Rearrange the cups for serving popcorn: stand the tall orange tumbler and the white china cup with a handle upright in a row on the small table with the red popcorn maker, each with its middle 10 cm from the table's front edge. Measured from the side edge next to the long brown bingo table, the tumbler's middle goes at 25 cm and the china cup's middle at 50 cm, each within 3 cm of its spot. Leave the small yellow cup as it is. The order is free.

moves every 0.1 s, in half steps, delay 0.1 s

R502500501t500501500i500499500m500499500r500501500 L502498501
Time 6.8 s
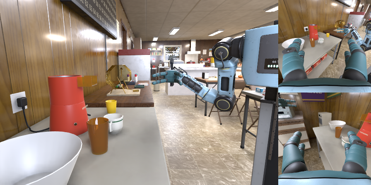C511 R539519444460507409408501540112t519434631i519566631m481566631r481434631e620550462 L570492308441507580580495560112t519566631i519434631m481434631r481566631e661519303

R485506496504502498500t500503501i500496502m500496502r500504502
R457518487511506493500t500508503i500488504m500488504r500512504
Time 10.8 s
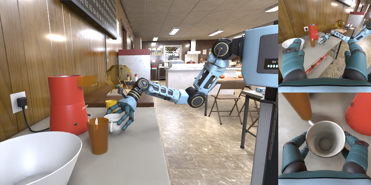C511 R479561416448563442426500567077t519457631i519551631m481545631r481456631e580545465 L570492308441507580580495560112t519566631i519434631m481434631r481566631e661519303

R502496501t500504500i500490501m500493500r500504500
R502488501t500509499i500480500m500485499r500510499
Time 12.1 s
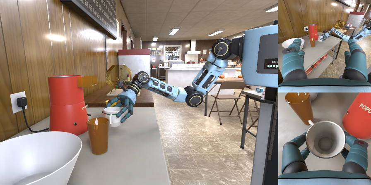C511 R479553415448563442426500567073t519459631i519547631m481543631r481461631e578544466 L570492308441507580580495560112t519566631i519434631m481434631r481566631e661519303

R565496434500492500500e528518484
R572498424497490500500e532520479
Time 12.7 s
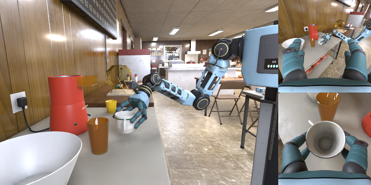C511 R493553400451562439422500563073t519459631i519547631m481543631r481461631e585548462 L570492308441507580580495560112t519566631i519434631m481434631r481566631e661519303

R538532461498496499500
R524536478
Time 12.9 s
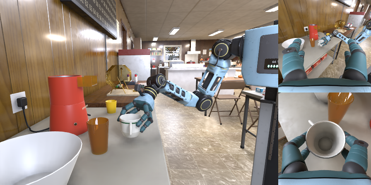C511 R499555393452563438421500561073t519459631i519547631m481543631r481461631e588549461 L570492308441507580580495560112t519566631i519434631m481434631r481566631e661519303

R513532490500498500500t500510500i500485500m500484499r500512499
R504520498t500503500i500495500m500495500r500504500
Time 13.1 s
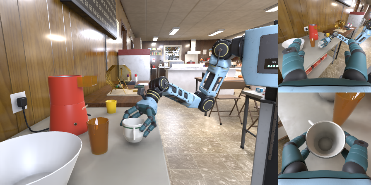C511 R501559391453563438420500560073t519459631i519547631m481543631r481461631e590550460 L570492308441507580580495560112t519566631i519434631m481434631r481566631e661519303

Rt500499500i500501500m500501500r500499500
R502502501t500497500i500503500m500503500r500497500
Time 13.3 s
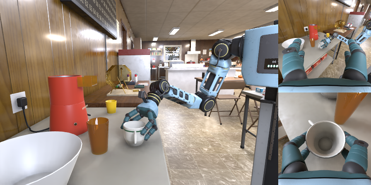C511 R502561390453563438420500560074t519458631i519548631m481543631r481461631e591550461 L570492308441507580580495560112t519566631i519434631m481434631r481566631e661519303

Rt500496500i500505500m500505500r500495500
Rt500483500i500517500m500517500r500479500
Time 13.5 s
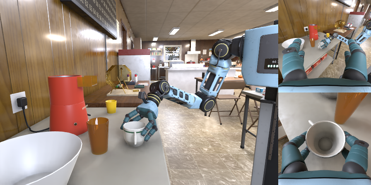C511 R501561390453563438420500560077t519456631i519550631m481545631r481459631e591550461 L570492308441507580580495560112t519566631i519434631m481434631r481566631e661519303

Rt500480500m500519500r500477500
Rm500514500
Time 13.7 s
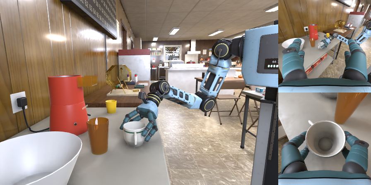C511 R501561390453563438420500560088t519450631i519555632m481550631r481453632e591550461 L570492308441507580580495560112t519566631i519434631m481434631r481566631e661519303

Rt500494500i500502500r500492499
Ri500499500
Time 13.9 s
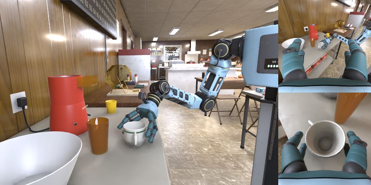C511 R501561390453563438420500560112t519437631i519565631m481563631r481438632e591550461 L570492308441507580580495560112t519566631i519434631m481434631r481566631e661519303

hold
hold
R511484511
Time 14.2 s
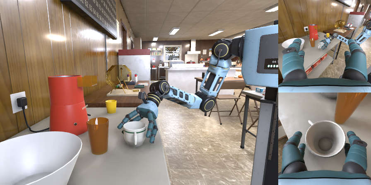C511 R501561390453563438420500560112t519435631i519564631m481564631r481436631e591550461 L570492308441507580580495560112t519566631i519434631m481434631r481566631e661519303

R519464525
R526440538e507496521
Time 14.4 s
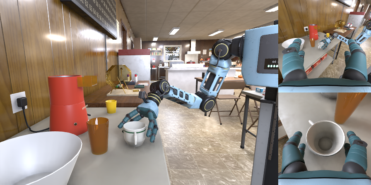C511 R502560391453563438420500560112t519436631i519564631m481564631r481436631e591550461 L570492308441507580580495560112t519566631i519434631m481434631r481566631e661519303

R527424544e500494520
R514418534501500498500e479492511
